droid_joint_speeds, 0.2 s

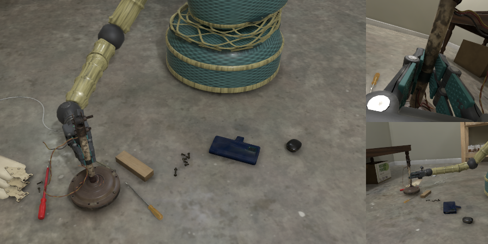R joints 39 15 137 65 132 34 -97, 948 85 181, 46 89 4, 89 -46 1, 19. Torso joints 41. Camera 1393 782 1002, -60 -44 -66, -59 80 0

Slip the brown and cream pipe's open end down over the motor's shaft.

[-0.02, -0.02, 0.02, -0.04, -0.02, 0.03, -0.10, 1.00, 0.000]
